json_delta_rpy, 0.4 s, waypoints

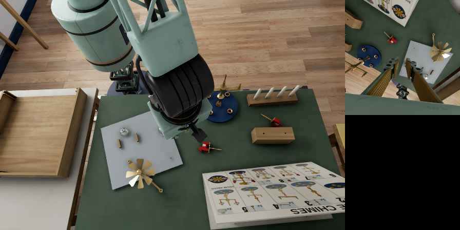R 427 -584 1004, -6 12 -99, -87 -49 -1, 26. Camera 466 -801 1602, -10 41 -91, 99 3 -10

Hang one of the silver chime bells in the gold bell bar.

{"arm": {"position": {"x": -80.7, "y": 60.7, "z": -124.3}, "rotation": {"roll": 3.2, "pitch": 2.6, "yaw": 1.5}}}
